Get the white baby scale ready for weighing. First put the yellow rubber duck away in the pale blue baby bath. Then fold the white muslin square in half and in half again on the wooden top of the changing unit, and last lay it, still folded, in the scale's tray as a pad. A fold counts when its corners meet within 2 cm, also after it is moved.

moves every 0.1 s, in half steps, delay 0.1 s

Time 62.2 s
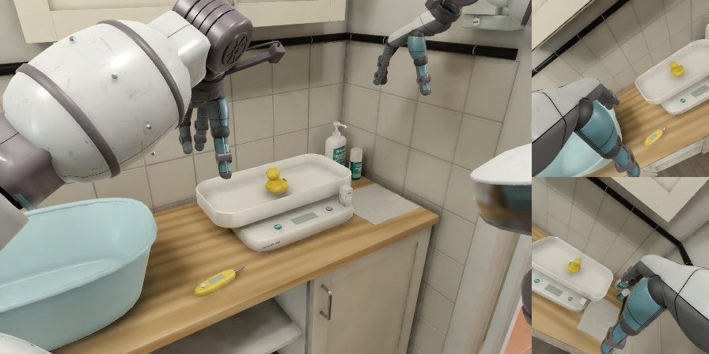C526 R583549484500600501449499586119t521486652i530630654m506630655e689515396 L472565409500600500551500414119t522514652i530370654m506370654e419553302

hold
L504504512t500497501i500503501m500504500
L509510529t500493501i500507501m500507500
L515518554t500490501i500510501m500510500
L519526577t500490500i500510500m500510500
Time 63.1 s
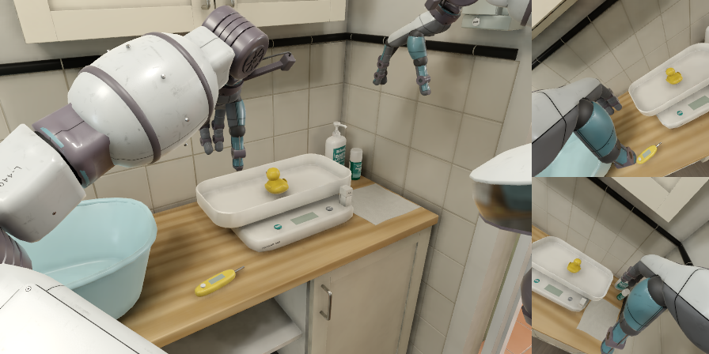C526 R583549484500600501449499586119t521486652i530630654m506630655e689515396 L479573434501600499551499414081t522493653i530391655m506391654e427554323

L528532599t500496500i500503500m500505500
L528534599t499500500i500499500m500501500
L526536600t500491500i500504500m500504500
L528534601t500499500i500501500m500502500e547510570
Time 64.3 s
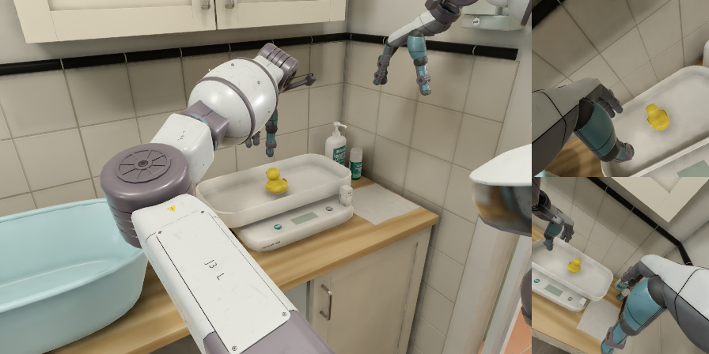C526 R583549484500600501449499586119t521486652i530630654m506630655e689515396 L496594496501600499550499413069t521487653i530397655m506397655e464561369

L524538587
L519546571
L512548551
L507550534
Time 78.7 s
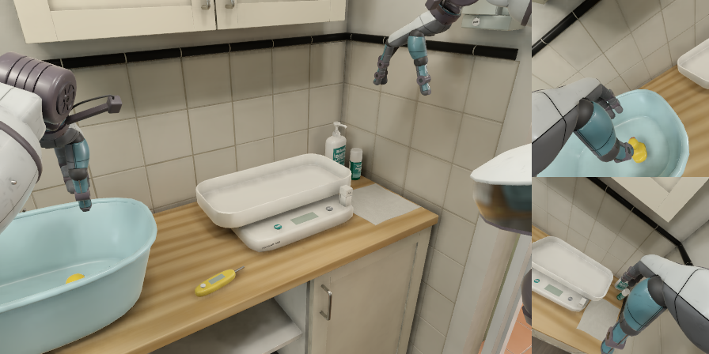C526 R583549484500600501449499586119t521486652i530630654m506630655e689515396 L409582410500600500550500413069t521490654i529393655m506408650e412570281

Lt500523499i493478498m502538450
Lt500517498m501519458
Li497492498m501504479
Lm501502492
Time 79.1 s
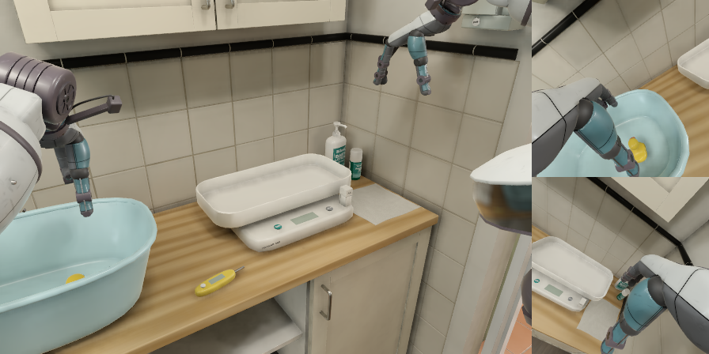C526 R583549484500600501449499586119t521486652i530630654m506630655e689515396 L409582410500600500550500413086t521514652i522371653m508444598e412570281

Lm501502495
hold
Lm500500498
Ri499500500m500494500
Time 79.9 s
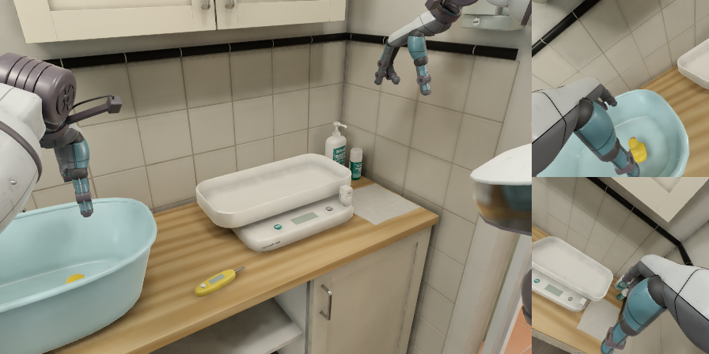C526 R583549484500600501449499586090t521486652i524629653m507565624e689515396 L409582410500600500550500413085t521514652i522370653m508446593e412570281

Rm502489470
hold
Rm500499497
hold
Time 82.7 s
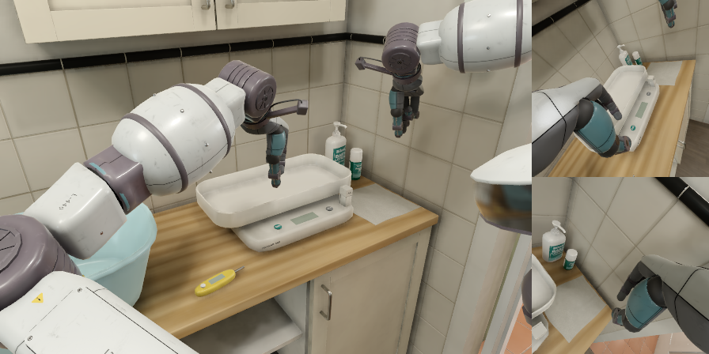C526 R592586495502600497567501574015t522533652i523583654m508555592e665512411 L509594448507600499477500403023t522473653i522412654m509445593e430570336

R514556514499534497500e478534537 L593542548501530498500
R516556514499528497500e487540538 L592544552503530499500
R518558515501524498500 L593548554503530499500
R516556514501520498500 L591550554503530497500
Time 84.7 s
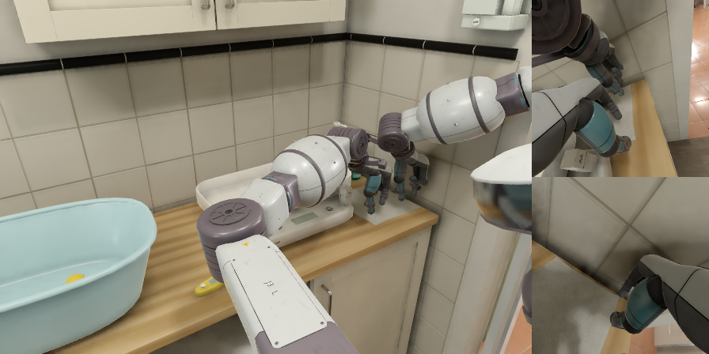C526 R608640506502600495586500551020t522530653i523586655m508554593e662536428 L578640488508600496431503428023t522473653i522411654m509445593e485593383

hold
hold
hold
hold
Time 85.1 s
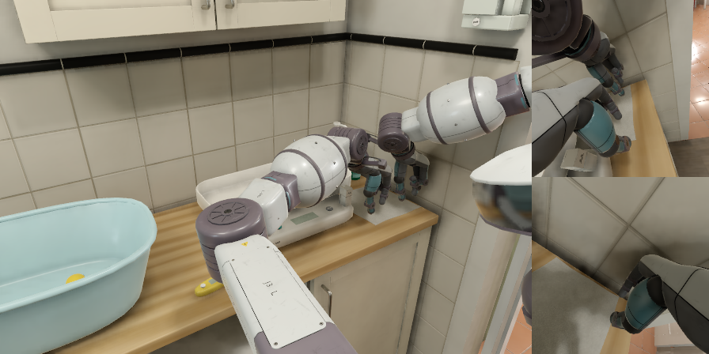C526 R608640506502600496586500551020t522530653i523586655m508554593e662536428 L578639488509600496431503428023t522473653i522411654m509445593e485593383

Re480478497
Re462460493 L500500500
Re455452490
Re461460490 L500500500
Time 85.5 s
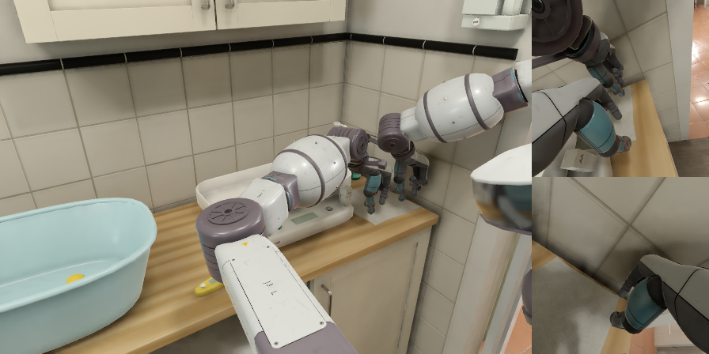C526 R608640506503600496586500551020t522530653i523586655m508554593e656530426 L578639488509600496431503428023t522473653i522411654m509445593e485593383

hold
hold
hold
hold
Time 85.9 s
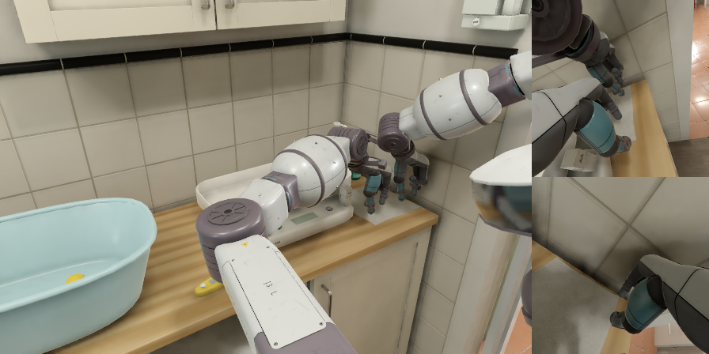C526 R608639506502600496586500551020t522530653i523586655m508554593e654527426 L578639488509600496431503428023t522473653i522411654m509445593e485593383

hold
R507510498500502500500e513514505 L506512506501502503500
R513520498e531532509 L516526514
R522532499502502501500e543546511 L525538519501502504500
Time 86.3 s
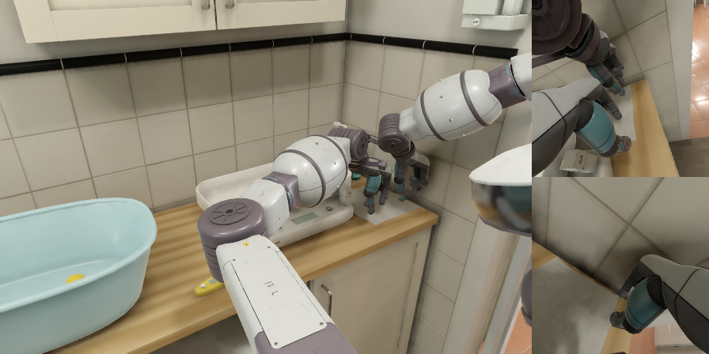C526 R609641506503600496587500550020t522530653i523586655m508554593e656530426 L579641489508600497430503428023t522473653i522411654m509445593e487594384

R521534501e543548509 L525540519501502504500
R515532499501502503500e527536508 L519536513
R506526500e508522507 L506532506
R501526498 L499528502
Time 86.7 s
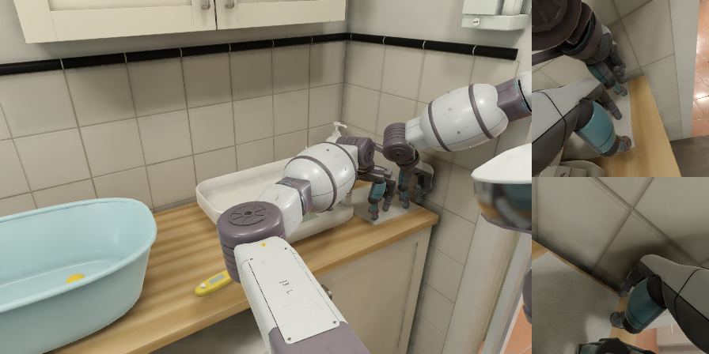C526 R612648506501600496587500549020t522530653i523586655m508554593e662537428 L582649492506600497430502429023t522473653i522411654m509445593e493597386

R498524499 L500526500
R500518500 L502516501
L502514501
hold
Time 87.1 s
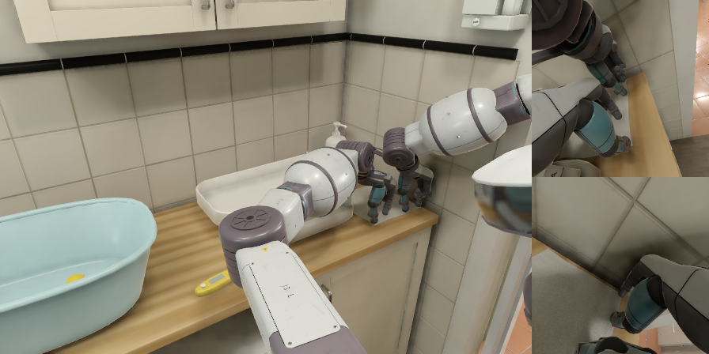C526 R612649506502600498587499549020t522530653i523587655m508554593e662538429 L582651492505600497430501429023t521472653i522411654m509445593e494598386

hold
R501514503t500504500i500496500 Lt501497500i500502500
R501512503t500505500i501494500 L501512503t500496500i500504500
hold
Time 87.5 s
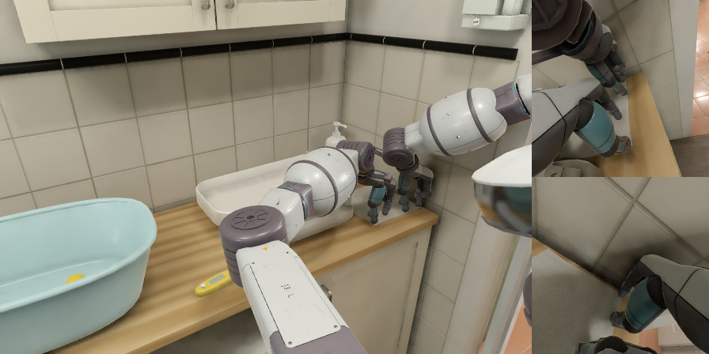C526 R612649506502600498587499549017t521532653i522586655m508554593e662538429 L582651492505600496430501429022t521472653i522413655m509445593e494598386

Rt500505500i501493500 Lt500496500i500504500
Ri501492499 Lt501495500i501504500
Rt500503500i501492499 Li501504500
Rt500503500i501491499 Lt501494500i500504500
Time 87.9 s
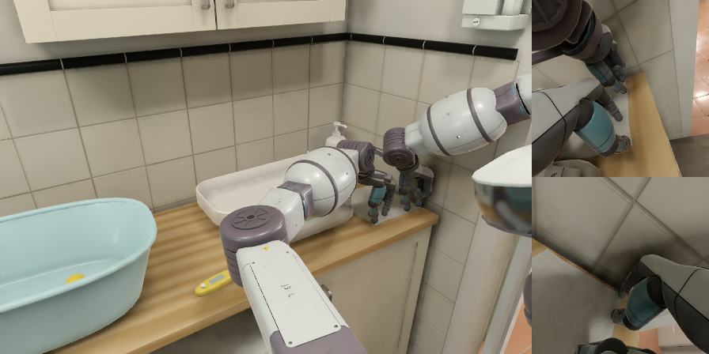C526 R612649506502600498587499549011t522537653i523583656m508554593e661538429 L582651492505600496430501429019t521471653i523418655m509445593e494598386

Rt500504500 Lt501494500i500504500
Ri501492499 Lt501494500i500504501
Rt499504500i501492499 Lt501493499i501504500
Rt499504500i501492499 Lt501492499i501505500
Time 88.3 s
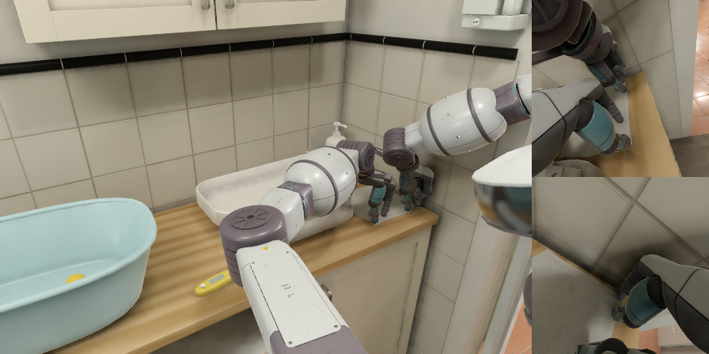C526 R612649506502600498587499549005t522541653i523579656m508554593e661538429 L582651492505600496430501429014t521468654i524423655m509445593e494598386

Rt500504500i501492499 Li501506500
Rt500504500i501492499 Lt500494500i500505500
Rt500504500i501492499 Lt500495500i500506500
Rt500504500i501491499 Lt500495500i501506500
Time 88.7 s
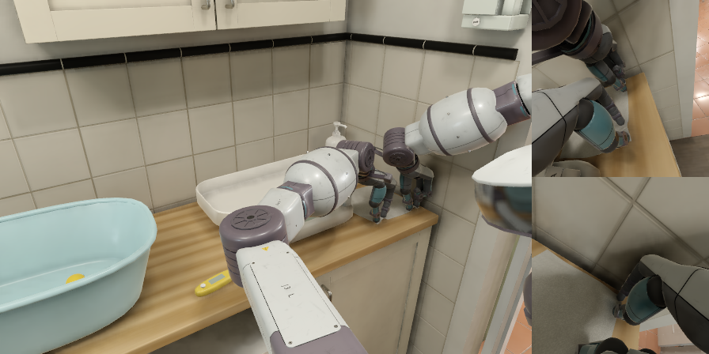C526 R612649506502600498587499549000t521546653i524575656m508554593e661538429 L583651492505600497430501429005t522463653i524429655m509445593e493598386

Rt500504500i501491499 Lt500494500i501506500
Rt500504500i501491499 Lt500494500i501507499
Rt500504500i502490498 Lt500493499i501506498
Rt500504500i502490498 Lt500492499
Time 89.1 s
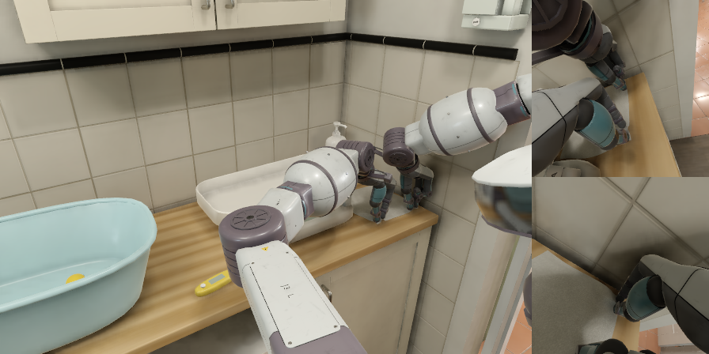C526 R612649506502600498587499549000t522550653i524570656m508554593e662538429 L582651492505600497430501429000t522460654i525437654m509445593e493598386

Rt500505500i502491498 Lt500492499
Rt500502499i501495498
R498512499t501511496i502486495m500500498 L499510502t500492499i500501500
R499500496t502519493i503479492m500499496 L499500497t500497499
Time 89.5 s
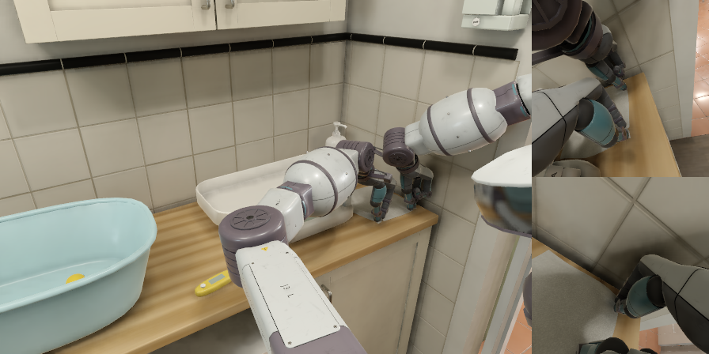C526 R612649506502600497587500549000t521552653i525566655m508554592e662538429 L582651492505600497430501429000t522456654i525436655m509445593e493598386

R499484491t503526490i504474489 L498484493
R498466487m500500496 L498466489t500493498
R496452482t504528489m500500496 L498454482t501484495i502511496m500500497e480470495
R496454482i504474489m500500496 L497456480t502476492i503519492m500501496
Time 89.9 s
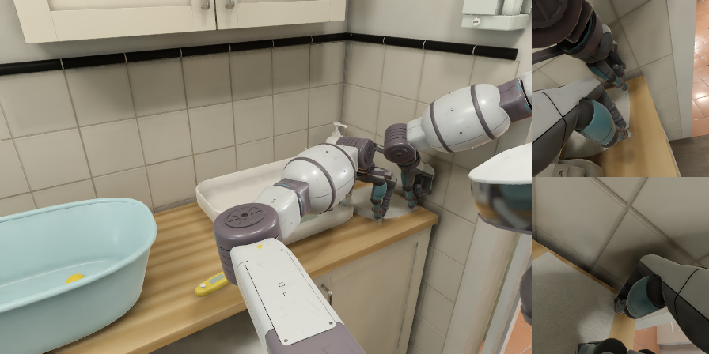C526 R611644503501600497587500549000t520553653i526565655m508554587e664535426 L582645490506600497430502429000t521454653i525435655m509445592e490595385

R496464486t504526490m500500496 L496464486t503474491i504523490m500500496
R498484493t501499500i499499500m500500496 L498482493m500500496
R500496500m500501501 Lm500500496
Rm500500505 Lt503475490i504524490m500500496
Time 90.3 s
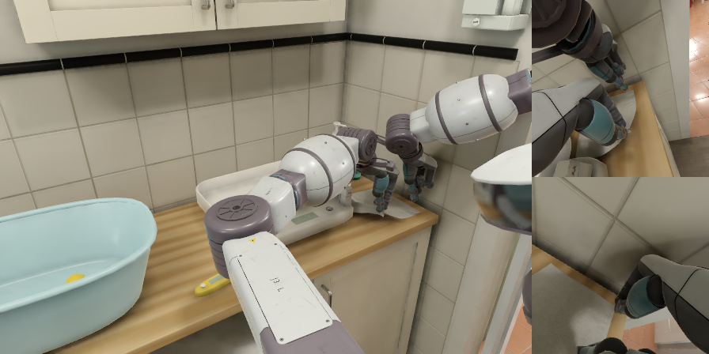C526 R611639501501600497587500549000t519551654i525567656m509554583e665533424 L582640488506600497430502429000t521452654i525435655m509446587e488592384

Rt503509497i502490497m500500503 Lm500500496
Rm500500496 Lm500500496
Rt502505499i501495499m500500496 Lm500500496
Rt501500500i500499500m500501499 Lm500500497
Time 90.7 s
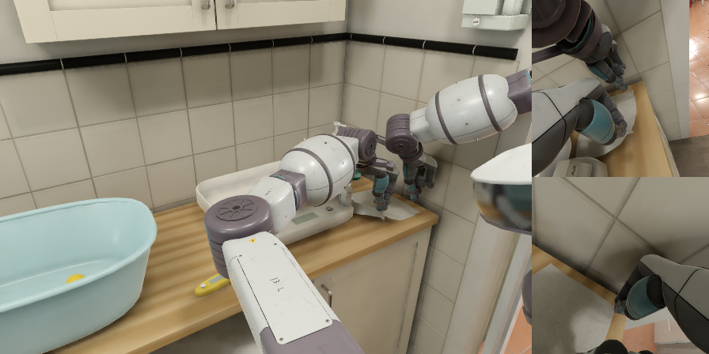C526 R611639501501600497587500549000t520551654i525566655m509554583e665533425 L582640488506600497430502429000t518448652i527438654m509446581e488592384

Ri499500500m500500505 Lt506480492m500499497
Rt501501499i500501500m500500507
Rt501502499i500498499m500500506 Lm500499499
Rt501501499i500499499m500500504
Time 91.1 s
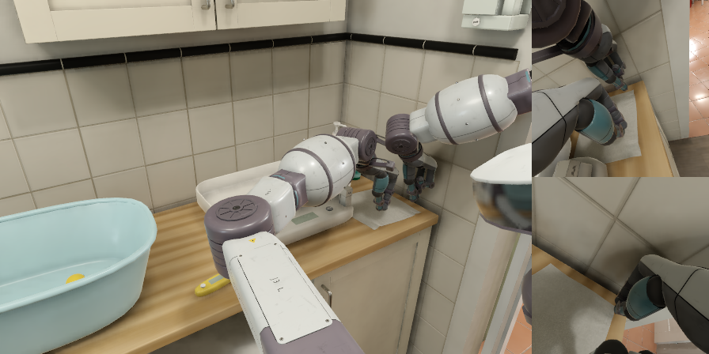C526 R611639502501600497587500549000t520549654i525565655m508554589e665533425 L582640488506600497430502429000t517448652i527438655m509444578e488592384

Ri500501500
Rm500500502 Lt506482493i502519491m500500499
Lt505489496i501512495m500499497
Rt501504499i500502500 Lt504497498i500504498
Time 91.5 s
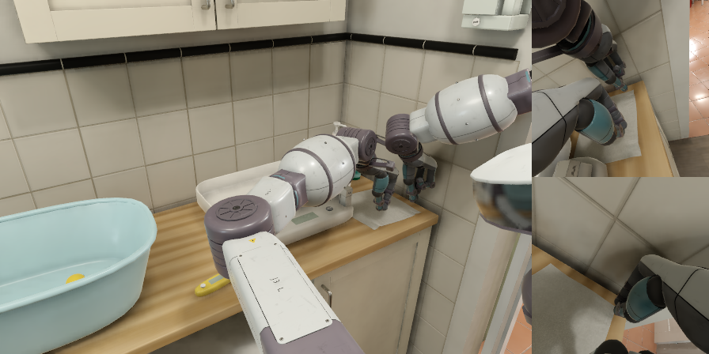C526 R611639502501600497587500549000t520547653i526563655m508554592e665533425 L582640488506600497430502429000t517448652i527437655m509444577e488592384

Lt504502500i500499500m500499499
Lm500501504
Lt503500500m500502506
Rt501503499 Lm500502506
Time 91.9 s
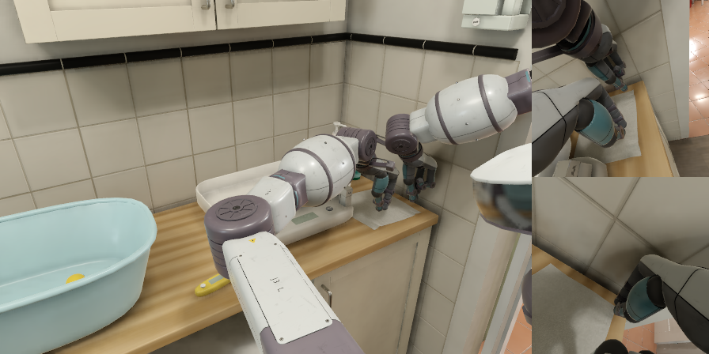C526 R611639502501600497587500549000t520548653i526563655m508554592e665533425 L582640488506600497430502429000t518450652i526436655m509445580e488592384

Lm500501504
Lm500500503
Lm500500502
Rm500500499
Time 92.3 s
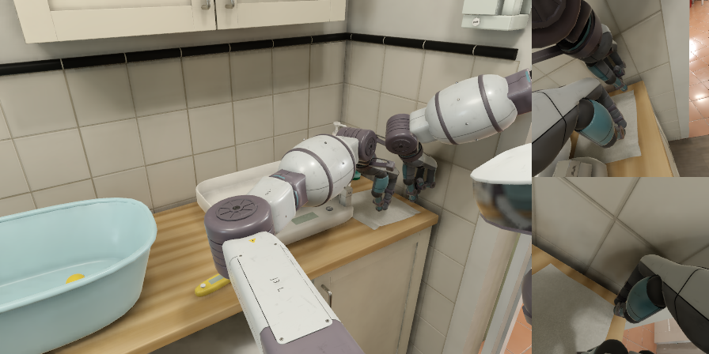C526 R611639502501600497587500549000t520547653i526563655m508554592e665533425 L582640488506600497430502429000t518450651i526436655m509446584e488592384

Lm500500501
hold
hold
hold
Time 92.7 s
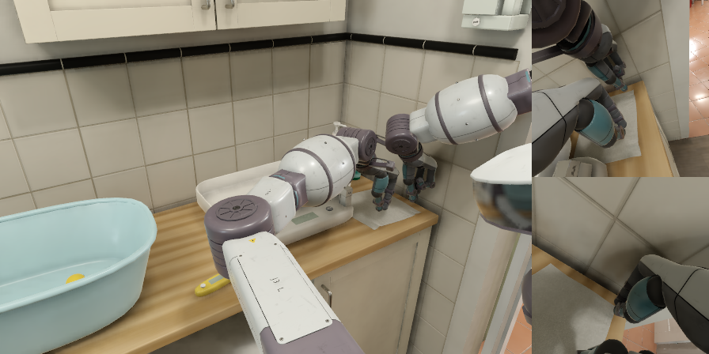C526 R611639502501600497587500549000t520547653i526563655m508554591e665533425 L582640488506600497430502429000t518450651i526436655m509446585e488592384

hold
Ri500503501
hold
hold
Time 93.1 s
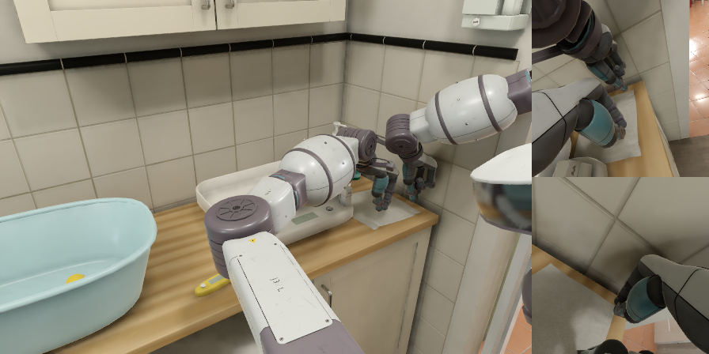C526 R611639502501600497587500549000t520548653i526565655m508554591e665533425 L582640488506600497430502429000t518450651i526436655m509446585e488592384

Rt501504498i501498499m500500498
R500502500t501503499i501499499 L500502500t502501500i501500500
R499508497502500501500t500495500i499507501m500500499 L496508499500498500500t502507501i500492502m500500503
R498512495504500501500t500485501i497519502m500500502 L494512498500494500500t502516501i498482501m500500506
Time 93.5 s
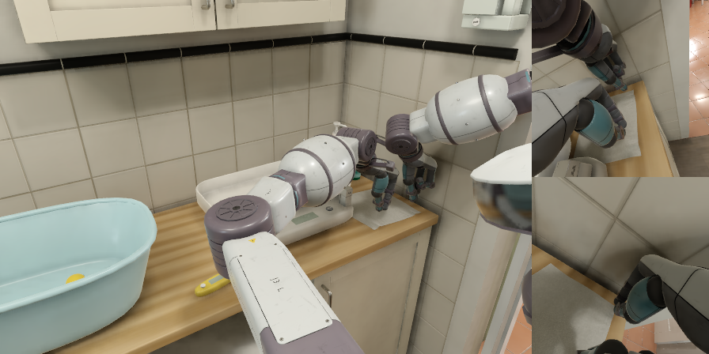C526 R611640501501600497587500549000t520547653i527564655m509554590e665533425 L581641488506600497430502428000t519453652i527433655m509446586e488593384

R496514492503500503500t500482500i498518500m500500503 L492514497501492498500t501518501i496479501m500500507
R496514492503500503500t501486500i498518499 L492514497501494498500i497486499
R496514492503500503500i499509499 L493516495500494500500t501506500
R498514495t501498500i499504500 L495514496500494500500
